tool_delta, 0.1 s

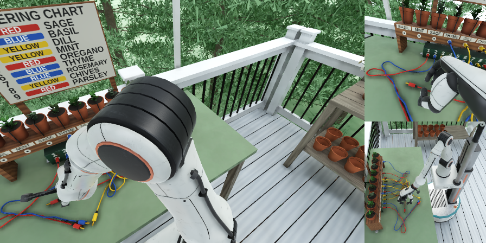R -470 683 291, -40 90 -18, -42 0 91, 10, tips 24 44 154, 25 89 157, 9 61 105, -14 57 94, -31 55 85. Base. Head -33 44. Camera 721, 0 69 72, 100 0 0

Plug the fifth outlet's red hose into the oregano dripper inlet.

R504498494498500504500t501501500i500499500m500500499r500500500l500500500 B500500500
